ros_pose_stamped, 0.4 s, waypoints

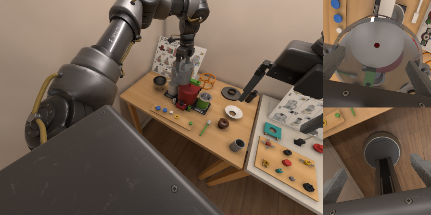R 379 -19 472, 0 0 -100, 0 -100 0, 110. L 638 382 284, 0 0 -100, 99 14 0, 106. Base. Head 43 52. Camera 106 52 672, 45 42 -78, 68 -73 0
right_pose: {position: {x: 0.3794, y: -0.0190, z: 0.4720}, orientation: {x: 1.000, y: 0.000, z: 0.000, w: 0.001}}
right_gripper: {position: 0.1100}
left_pose: {position: {x: 0.6385, y: 0.3818, z: 0.2836}, orientation: {x: -0.656, y: -0.755, z: 0.000, w: 0.002}}
left_gripper: {position: 0.1056}
base: {forward: 0.0000, left: 0.0000, turn_left: 0.000}
head: {pan: 0.752, tilt: 0.901}

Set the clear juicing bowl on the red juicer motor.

right_pose: {position: {x: 0.3792, y: -0.0188, z: 0.4720}, orientation: {x: 1.000, y: 0.000, z: 0.000, w: 0.000}}
left_pose: {position: {x: 0.6758, y: 0.3286, z: 0.2774}, orientation: {x: -0.659, y: -0.752, z: 0.000, w: 0.001}}
left_gripper: {position: 0.1100}
base: {forward: 0.0001, left: 0.0000, turn_left: 0.000}
